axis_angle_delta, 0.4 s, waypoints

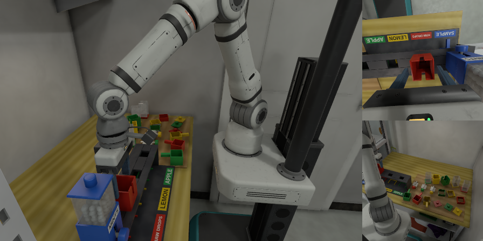R 453 329 191, 0 0 -100, -1 100 0, 74. Base. Camera 275 688 549, 6 -90 -43, -100 -8 2

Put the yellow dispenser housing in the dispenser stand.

position: 1.6 -5.6 3.9; rotation: 0.01 -0.01 -1.00 7.9
